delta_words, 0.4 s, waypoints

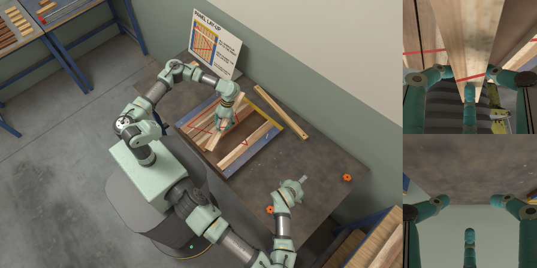R 353 1176 346, 51 74 45, -29 -34 89, 67, tips 0 -42 147, 36 21 147, -36 21 147. L 11 1187 671, -21 91 -35, 98 21 -4, 36, tips 0 30 146, 25 -17 146, -15 -9 144. Base. Camera 2163, -7 88 47, 100 8 0

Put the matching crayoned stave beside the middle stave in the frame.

R right 0 open 1t500499500i501500500m500500500 L right 24 down 32 near 33 cw 19 close 15t501478490i482526486m500499501 B500500500
